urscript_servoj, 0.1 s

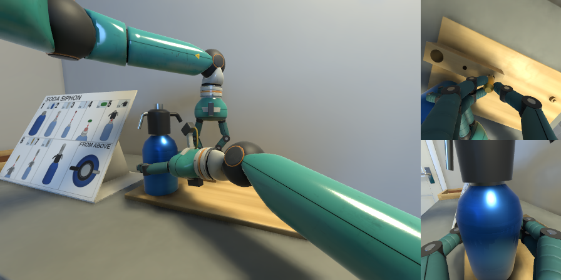R joints 67 0 -41 72 64 -27 57, 512 312 79, 26 95 -17, 96 -27 1, 69, tips 0 -44 145, 12 42 145, -12 43 146. L joints 106 54 -77 67 -85 89 -30, 620 221 93, -1 1 -100, 39 -92 -1, 8, tips 0 12 145, 12 -13 146, -12 -14 146. Torso joints 423. Base. Head 23 8. Camera 187 36 196, 91 39 -15, 39 -92 0
servoj([1.1731, -0.0007, -0.7225, 1.2590, 1.1134, -0.4723, 0.9942]) # right
rq_move(115) # right
set_thumb([0.000, -0.044, 0.145]) # right
set_index([0.012, 0.042, 0.145]) # right
set_middle([-0.012, 0.043, 0.146]) # right
servoj([1.8477, 0.9349, -1.3508, 1.1686, -1.4756, 1.5524, -0.5323]) # left
rq_move(238) # left
set_thumb([0.000, 0.012, 0.145]) # left
set_index([0.012, -0.013, 0.146]) # left
set_middle([-0.012, -0.014, 0.146]) # left
set_torso([0.423])
set_base([0.000, 0.000, 0.0000])
set_head([0.4029, 0.1458])

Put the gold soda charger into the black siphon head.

servoj([1.1730, -0.0004, -0.7221, 1.2593, 1.1129, -0.4739, 0.9964]) # right
rq_move(145) # right
set_thumb([0.000, -0.013, 0.139]) # right
set_index([0.012, 0.017, 0.140]) # right
set_middle([-0.012, 0.017, 0.142]) # right
servoj([1.9035, 0.9526, -1.3353, 1.1633, -1.4504, 1.6174, -0.4680]) # left
rq_move(255) # left
set_thumb([0.000, 0.005, 0.142]) # left
set_index([0.012, -0.008, 0.145]) # left
set_middle([-0.012, -0.008, 0.144]) # left
set_head([0.4011, 0.1455])
